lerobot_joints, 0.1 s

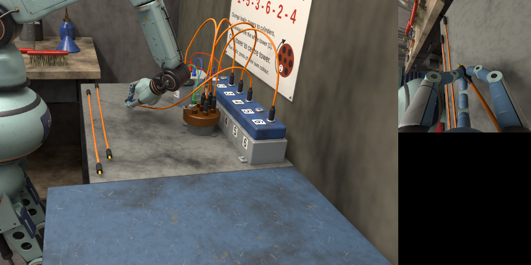R joints 9 53 100 41 72 17, 384 92 46, -43 70 -57, 31 -49 -82, 9, tips 0 -10 144, 13 4 146, -13 4 146. Torso joints 322. Base. Camera 192 -1217 552, 30 86 -42, 95 -29 8
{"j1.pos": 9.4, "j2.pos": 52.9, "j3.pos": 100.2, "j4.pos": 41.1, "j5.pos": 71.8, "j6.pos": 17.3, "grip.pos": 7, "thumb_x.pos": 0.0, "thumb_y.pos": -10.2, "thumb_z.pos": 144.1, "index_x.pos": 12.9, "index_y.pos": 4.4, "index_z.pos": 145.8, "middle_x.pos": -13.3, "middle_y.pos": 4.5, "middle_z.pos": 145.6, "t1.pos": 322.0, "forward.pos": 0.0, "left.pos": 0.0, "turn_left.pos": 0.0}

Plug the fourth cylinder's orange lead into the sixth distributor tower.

{"j1.pos": 9.3, "j2.pos": 52.4, "j3.pos": 100.4, "j4.pos": 40.9, "j5.pos": 71.9, "j6.pos": 17.3, "grip.pos": 0, "thumb_x.pos": 0.0, "thumb_y.pos": -3.6, "thumb_z.pos": 140.7, "index_x.pos": -4.1, "index_y.pos": -0.6, "index_z.pos": 136.7, "middle_x.pos": 3.7, "middle_y.pos": -0.7, "middle_z.pos": 136.6, "t1.pos": 322.0, "forward.pos": -0.1, "left.pos": 0.0, "turn_left.pos": 0.0}
